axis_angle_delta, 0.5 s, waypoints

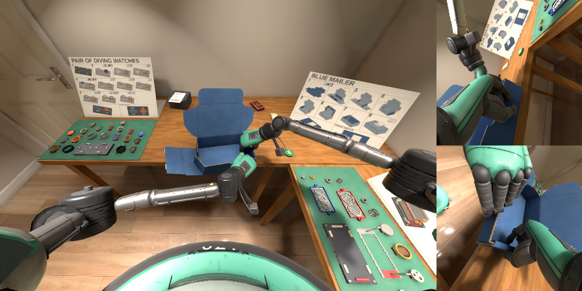R 517 -132 915, 23 -3 -97, 2 100 -2, 0, tips 14 34 124, 20 51 121, 6 45 58, -10 43 56, -22 42 51. L 412 -101 931, 52 7 -85, -58 76 -30, 7, tips 16 -31 124, 15 -63 125, 7 -43 74, -10 -40 66, -22 -40 60. Base. Head 0 48. Camera 80 0 1450, 66 0 -75, 0 -100 0

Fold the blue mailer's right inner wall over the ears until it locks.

right position: -0.1 -0.2 -1.6; rotation: -0.34 0.92 0.19 0.8; thumb: 0.4 3.0 -1.3; index: -0.1 -1.4 -0.7; middle: 0.0 0.0 0.4; ring: 0.0 -0.1 0.0; little: 0.0 0.0 0.0
left position: 0.9 -0.1 -0.1; rotation: -0.40 0.41 -0.82 0.3; gripper: 0.7; thumb: 0.0 0.1 0.0; index: 0.0 -0.1 0.0; middle: 0.0 0.0 0.0; ring: 0.0 0.0 0.0; little: 0.0 0.0 0.0
base: 0.0 0.0 0.0
